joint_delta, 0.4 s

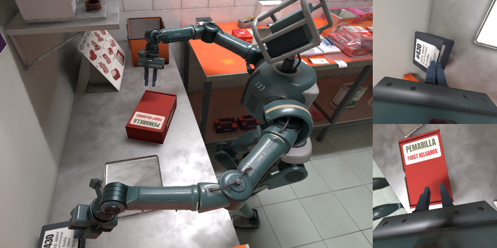R joints 104 24 -96 63 -58 77 -48, 585 -70 964, 4 46 -89, 100 -8 0, 25. L joints 89 58 -83 48 -101 57 -80, 646 591 903, 59 20 -79, -75 -24 -62, 2. Torso joints 269. Base. Camera 339 788 1588, 5 -70 -71, -99 -11 3

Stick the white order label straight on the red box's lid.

R500501500501500500500500 L508496501493500514495498 B500500500
